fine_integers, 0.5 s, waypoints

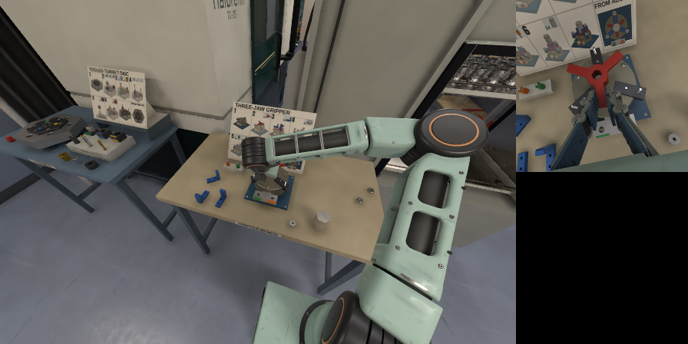R 461 258 154, 57 -1 -82, -1 -100 1, 15. Base. Head 17 47. Camera -3 159 659, 66 20 -73, 30 -95 0
46078,25794,15371,29865,-66,9357,1506,0,0,0,3020,8143

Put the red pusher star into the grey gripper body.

45932,25967,14610,29869,18,9369,0,3,-4,0,3027,8144
